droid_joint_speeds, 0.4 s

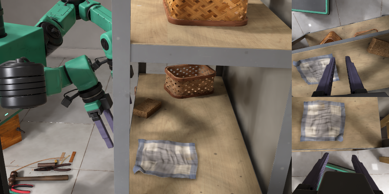R joints 107 14 -108 129 72 -74 109, 364 78 706, 36 10 -93, 19 -98 -3, 60. L joints 41 109 -45 133 -90 70 -138, 322 295 708, 21 6 -98, -18 98 2, 26. Torso joints 511. Camera 768 -787 1312, -30 85 -44, 94 34 3

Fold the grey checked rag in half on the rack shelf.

[-0.19, -0.28, -0.41, -0.16, -0.76, 0.07, 0.27, 0.25, -0.17, -0.92, 0.20, -0.56, -0.70, 0.28, 0.21, 0.67, 0.000]
